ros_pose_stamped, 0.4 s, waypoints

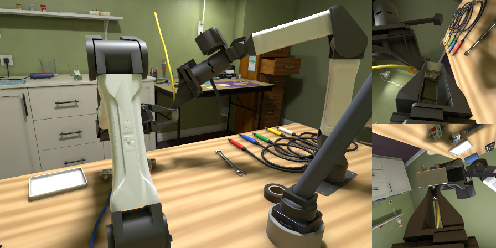R 411 -6 180, 49 68 -54, -75 65 13, 11. L 390 23 159, -12 -99 -1, -17 3 -99, 27. Camera -194 421 363, 76 -58 -31, -60 -80 2
right_pose: {position: {x: 0.4108, y: -0.0057, z: 0.1804}, orientation: {x: -0.338, y: 0.810, z: 0.250, w: 0.410}}
right_gripper: {position: 0.0108}
left_pose: {position: {x: 0.3896, y: 0.0226, z: 0.1590}, orientation: {x: 0.018, y: -0.709, z: 0.698, w: 0.102}}
left_gripper: {position: 0.0270}

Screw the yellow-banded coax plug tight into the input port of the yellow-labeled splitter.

right_pose: {position: {x: 0.4135, y: 0.0016, z: 0.1808}, orientation: {x: -0.112, y: 0.886, z: 0.089, w: 0.441}}
right_gripper: {position: 0.0085}
left_pose: {position: {x: 0.3938, y: 0.0263, z: 0.1591}, orientation: {x: 0.023, y: -0.709, z: 0.697, w: 0.102}}
left_gripper: {position: 0.0176}
